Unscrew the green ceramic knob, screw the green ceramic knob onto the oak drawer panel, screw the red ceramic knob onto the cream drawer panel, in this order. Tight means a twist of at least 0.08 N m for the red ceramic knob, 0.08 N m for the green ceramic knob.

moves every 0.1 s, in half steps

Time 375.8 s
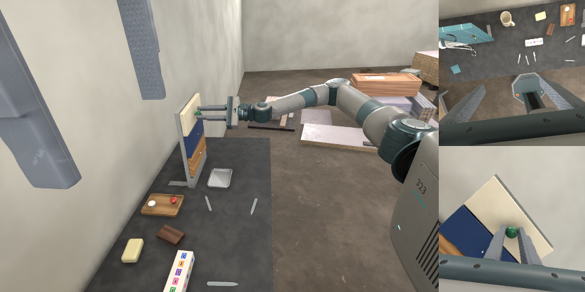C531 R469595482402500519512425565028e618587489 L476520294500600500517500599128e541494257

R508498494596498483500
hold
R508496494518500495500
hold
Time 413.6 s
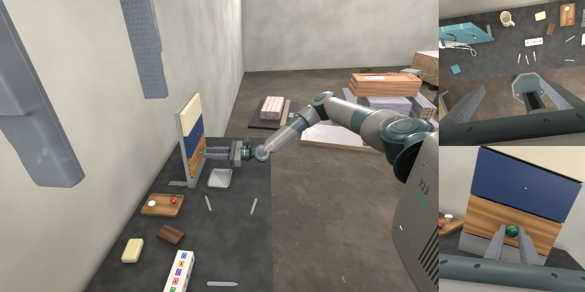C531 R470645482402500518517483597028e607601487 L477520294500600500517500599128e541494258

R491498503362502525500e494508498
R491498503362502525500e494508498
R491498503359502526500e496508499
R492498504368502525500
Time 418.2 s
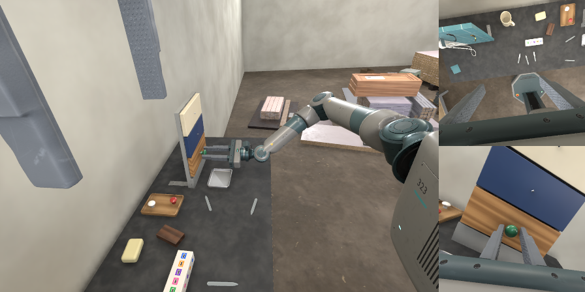C531 R469645482402500518516455588037e606601487 L476520294500600500517500599128e541494258

R501496496638500475500
R501496498638500475500
R501496498636500475500
R501496498630500475500
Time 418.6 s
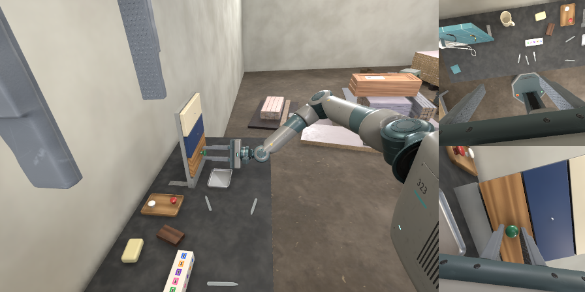C531 R469645482402500518505404528037e605599487 L476520294500600500517500599128e541494258

R501496498592500481500
R501498498549500491500
R501496498518500497500
R503498499504500499494
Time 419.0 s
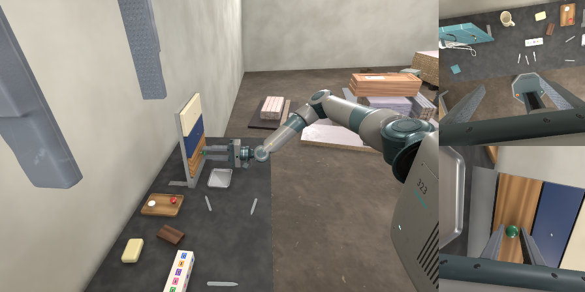C531 R469645482402500518499400497037e605599487 L476520294500600500517500599128e541494258

hold
hold
R501496498500500500494
hold
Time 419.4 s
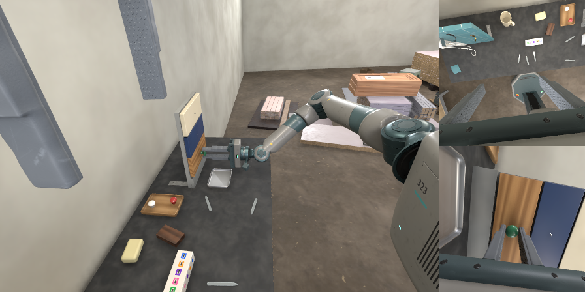C531 R469645482402500518499400497029e605599487 L476520294500600500517500599128e541494258

hold
R501498498493500502500
R501498498455500509494
R501498498411500515500e498504499
R501498498379500522500
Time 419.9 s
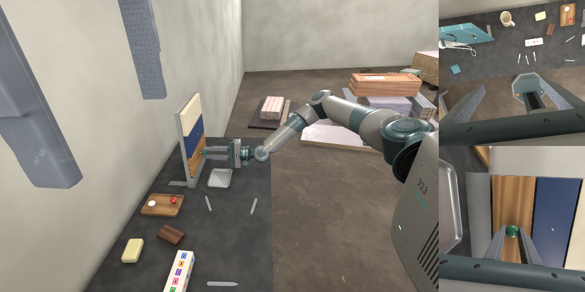C531 R469645482402500518503402519029e605599487 L476520294500600500517500599128e541494258

R501496498366500524500
R501496498364500525500
R501496498362500525500e498504499
R503496499362500525500
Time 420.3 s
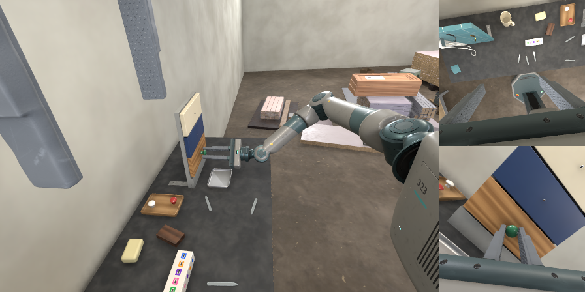C531 R469645482402500518515446583029e606601487 L476520294500600500517500599128e541494258

R503496499362500525500
R503494499361500527500
R503494499361500527500
R502494501361500527500
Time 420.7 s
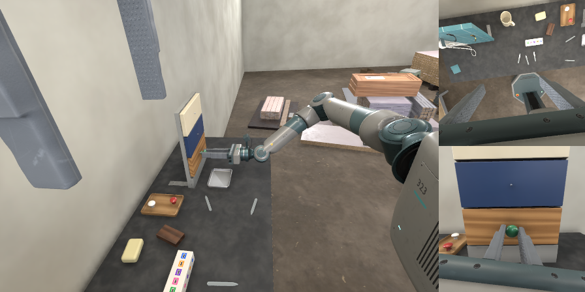C531 R469646482402501517517526595029e607602487 L476520294500600500517500599128e541494258

R502494501361502527500
R502496501362502525500e498504499
R501496503362502525500
R501496503362502525500
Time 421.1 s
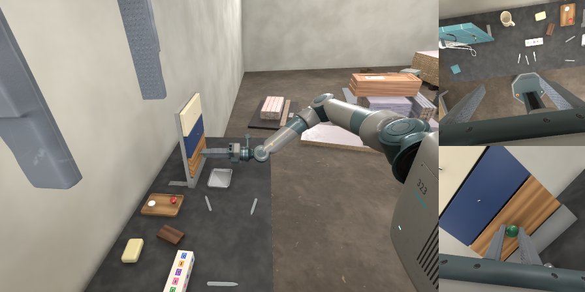C531 R469645482401500517508589545029e607603487 L476520294500600500517500599128e541494258

R501496503362502525500
R503498503362502525500
R503498503362502525500
R503498503362502525500e503508499
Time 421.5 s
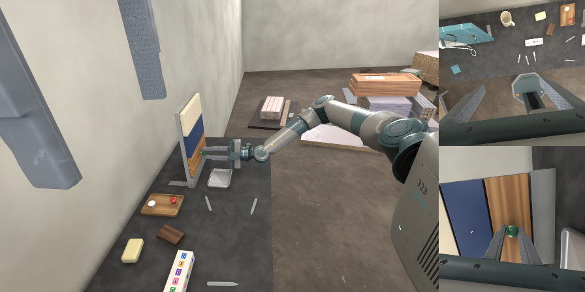C531 R469645482402499517493594465029e608605487 L476520294500600500517500599128e541494258

R503498503369500523500
R501500503407500516500
hold
hold
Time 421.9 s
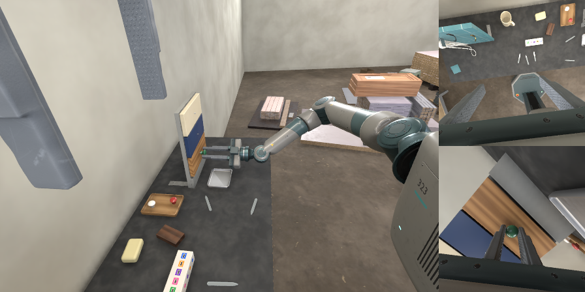C531 R469645482402499518485557419029e609606487 L476520294500600500517500599128e541494258

hold
hold
hold
R504500501503500497514
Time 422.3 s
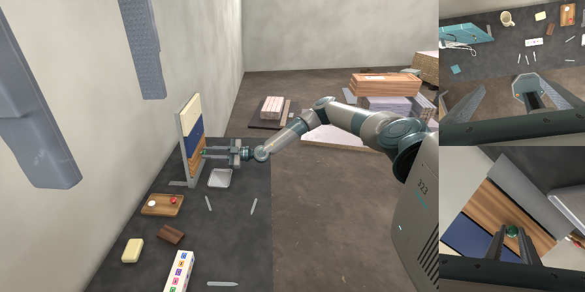C531 R469645482402499518485555418030e609606487 L476520294500600500517500599128e541494258

R504500501514500496508
R503498499552500489500
R501496496594500482500
R501496496622500478500
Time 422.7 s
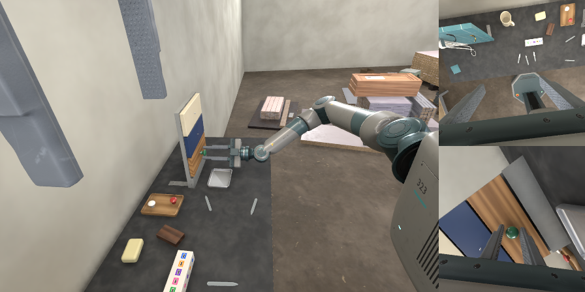C531 R469645482402500518489580441037e609606487 L476520295500600500517500599128e541494258

R501496496634500476500e489492501
R501498498636500475500
R501496498638500475500
R503498499638500475500
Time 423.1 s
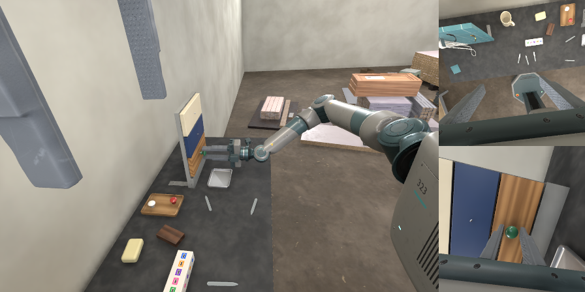C531 R469645482402500518503598517037e608604487 L476520294500600500517500599128e541494258

R503498499638500475500e489490501
R501498498638500475500
R501496498638500475500
R501496496636500475500
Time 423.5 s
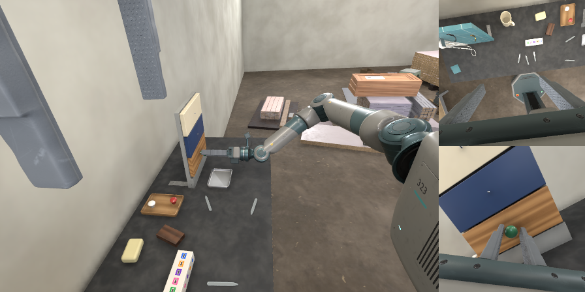C531 R469645482402500518515553583037e607602487 L476520294500600500517500599128e541494258

R501496496636500475500
R503496497638500475500
R501496498638500475500e489490501
R501496498638500475500
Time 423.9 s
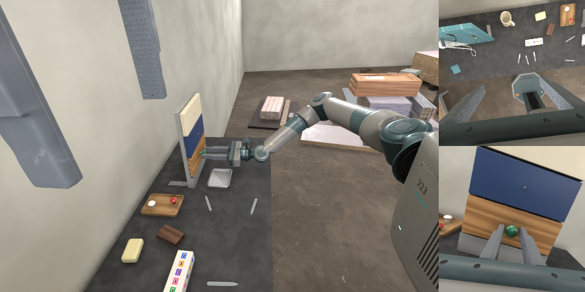C531 R469645482402500518517474595037e606601487 L476520294500600500517500599128e541494258

R501496498638500475500
R503498499638500475500
R503498499638500475500
R501496498636500475500e487488500
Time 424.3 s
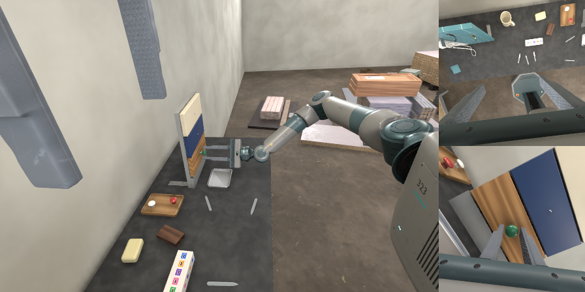C531 R469645482402500518509411546037e605600487 L476520294500600500517500599128e541495258

R501496496636500475500
R501494496638500475500
R503498497632500475500
R503496499594500482500
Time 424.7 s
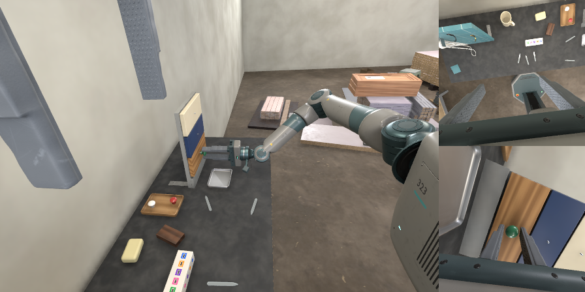C531 R469645482402500518495405470037e604598488 L476520294500600500517500599128e541494258

hold
hold
R501498498504500499494
hold
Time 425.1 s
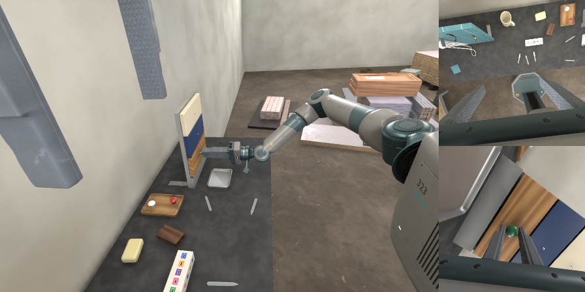C531 R469645482402500518492410457031e604598488 L476520294500600500517500599128e541494258

R501498498500500500494
hold
R501498498491500501500
R501498498455500509500
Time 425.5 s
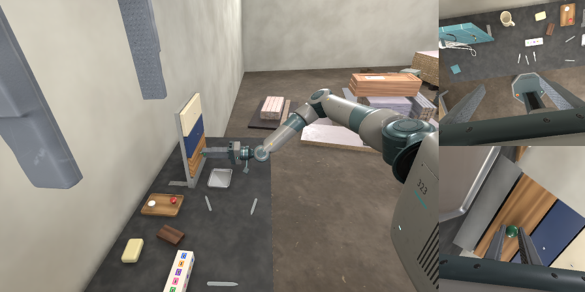C531 R469645482402500518493409460029e604598488 L476520294500600500517500599128e541494258

R501498498411500515494e496504499
R501498498379500522500
R501498498366500524500
R501498498364500525500
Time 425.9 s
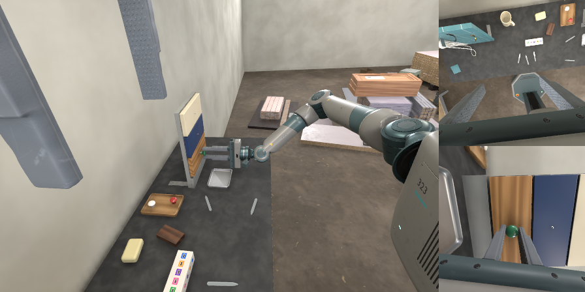C531 R469645482402500518505404527029e605599487 L476520294500600500517500599128e541494258

R501498498362500525500
R501496498362500525500e498506499
R503496499362500525500
R501496498362500525500
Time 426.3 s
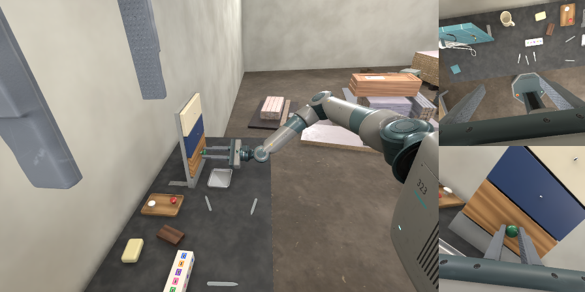C531 R469645482402500518516455588029e605600487 L476520294500600500517500599128e541494258

R501496498362500525500
R503496499362500525500
R502496501361500527500
R502496501361500527500e503508499
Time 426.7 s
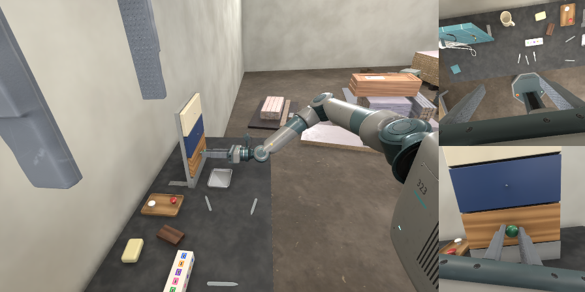C531 R469645482402500518517536592029e607602487 L476520294500600500517500599128e541494258

R502496501361500527500
R502496501361500527500
R502496501362500525500
R502496501362500525500e503510499
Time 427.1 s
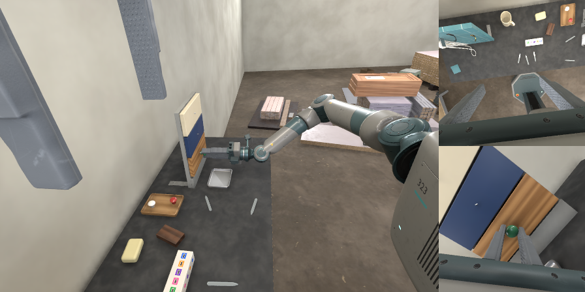C531 R469645482401500517506593535029e608604487 L476520294500600500517500599128e541494258

R501496503362502525500
R501498503362502525500
R501498503362502525500e503508499
R501498503362502525500
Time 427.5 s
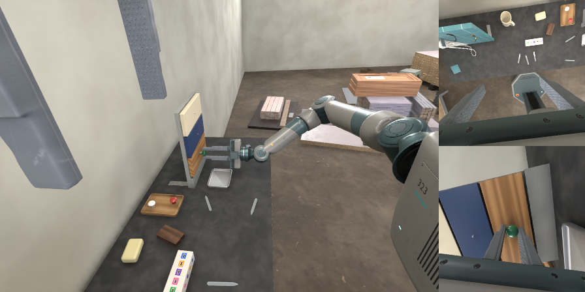C531 R469645482401499517492589456029e608605487 L476520294500600500517500599128e541494258

R501498503369500523500
R501500503407500516500
hold
R502500501482500503500
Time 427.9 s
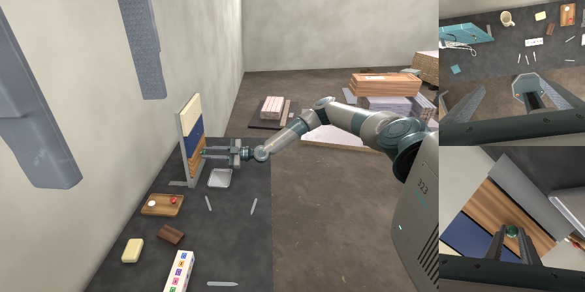C531 R469645482402499517485557419029e609607487 L476520294500600500517500599128e541494258

hold
hold
hold
R502500501505500497515
R502500501516500495508
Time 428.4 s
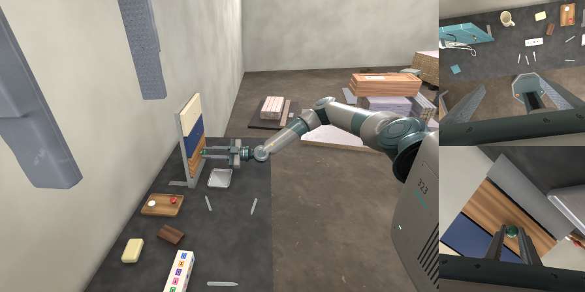C531 R469645482402499517485555418034e609607487 L476520294500600500517500599128e541494258

R502500501554500488500
R503498499594500482500e491490501
R501496496621500478500
R501496496634500476500
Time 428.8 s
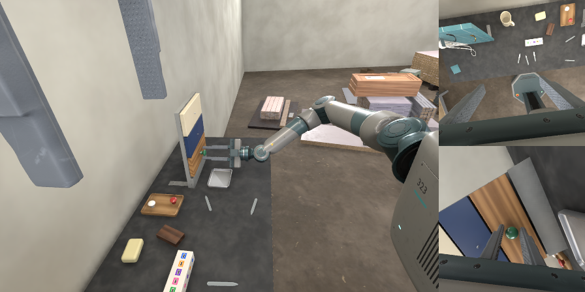C531 R469645482402500517491586450037e609605487 L476520294500600500517500599128e541494258

R501496496636500476500
R503496499638500475500
R503496499638500475500e489490501
R501496498638500475500
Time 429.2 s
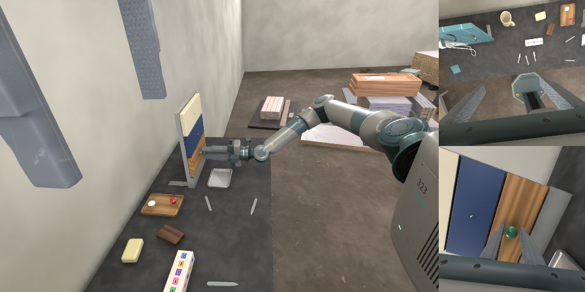C531 R469645482402500518505596527037e608604487 L476520294500600500517500599128e541494258

R501496496638500475500
R501498496638500475500
R501498498636500475500
R501498498636500475500e489490501
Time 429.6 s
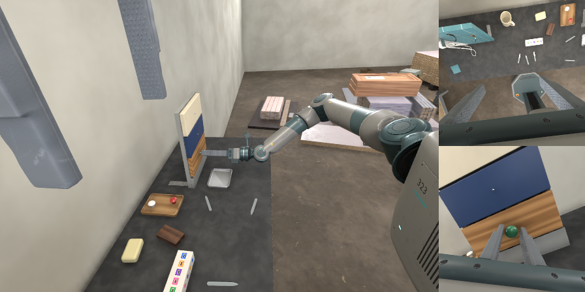C531 R469645482402500518516545588037e607602487 L476520294500600500517500599128e541494258

R501496498638500475500
R503496499638500475500
R503496499638500475500
R503498499636500475500
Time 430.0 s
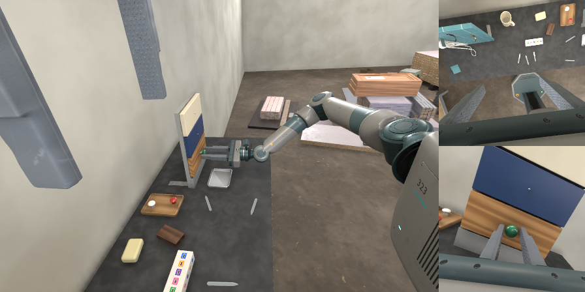C531 R469645482402500518517465592037e606601487 L476520294500600500517500599128e541494258

R501496498638500475500e487490500
R501496496638500475500
R501496496638500475500
R501498496637500473500
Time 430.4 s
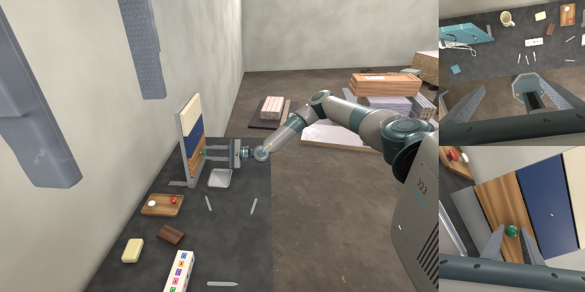C531 R469645482402499518507407537037e605599487 L476520294500600500517500599128e541494258

R503498499637500473500
R501496498630500475500e487488500
R503498499593500484500
hold
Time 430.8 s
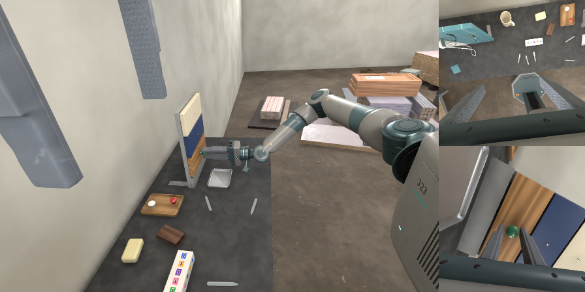C531 R469645482402500518494407464037e604598487 L476520294500600500517500599128e541494258

R503496499518500497500
R503496499504500499494
hold
R501496498500500500494
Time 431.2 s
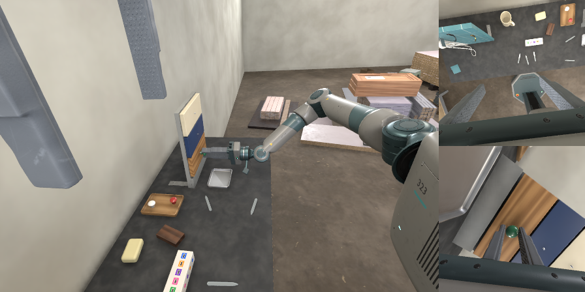C531 R469645482402500518493410457031e603597487 L476520294500600500517500599128e541494258

hold
R501498498493500502500
R501498498455500509500
R501498498411500515494
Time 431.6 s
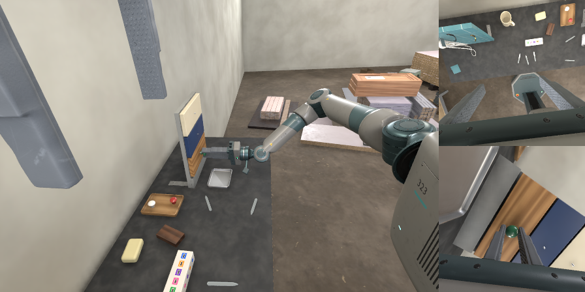C531 R469645482402500518493409460029e604598487 L476520294500600500517500599128e541494258

R501498498379500522500
R501498498366500524500
R501498498362500525500
R501498498362500525500e504508499
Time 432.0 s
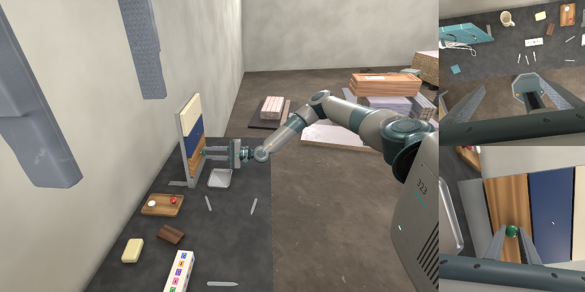C531 R469645482402499518507407537029e605600487 L476520294500600500517500599128e541494258

R503496499362500525500
R503496499362500525500
R501496498362500525500e500502500
R501496498362498525500
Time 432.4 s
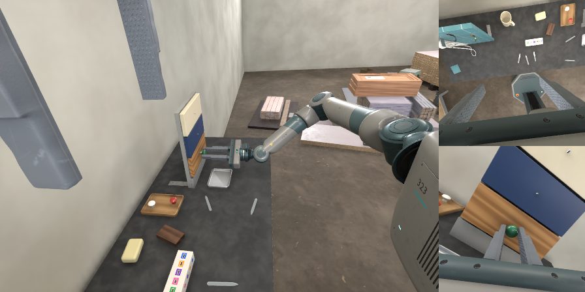C531 R469645482402500518517465592029e606601487 L476520294500600500517500599128e541494258

R501496498361498527500
R502496501361500527500
R502496501361500527500
R502496501362500525500
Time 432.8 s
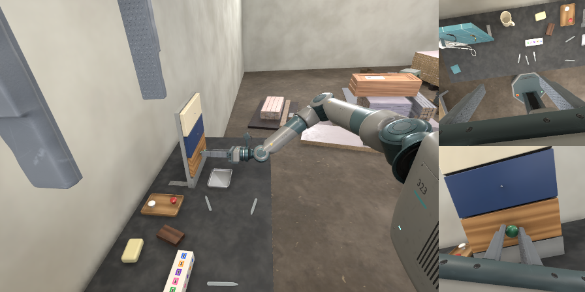C531 R469645482402500517516546587029e607602487 L476520294500600500517500599128e541494258

R502496501362500525500
R502496501362502525500e503508499
R502496501362502525500
R502496501362502525500
